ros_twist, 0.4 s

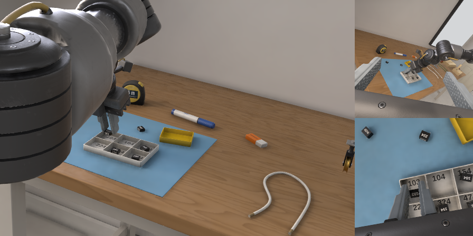R 711 -20 38, 38 -1 -92, -1 -100 0, 17. L 508 321 288, 67 -74 -7, -69 -66 31, 110. Camera -209 -501 536, 87 29 -41, 36 -92 11

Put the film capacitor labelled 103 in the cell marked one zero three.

right_twist: {linear: {x: -0.001, y: 0.000, z: -0.010}, angular: {x: 0.00, y: 0.00, z: 0.00}}
right_gripper: {position: 0.014}
left_twist: {linear: {x: 0.000, y: 0.000, z: 0.000}, angular: {x: 0.00, y: 0.00, z: 0.00}}
left_gripper: {position: 0.110}
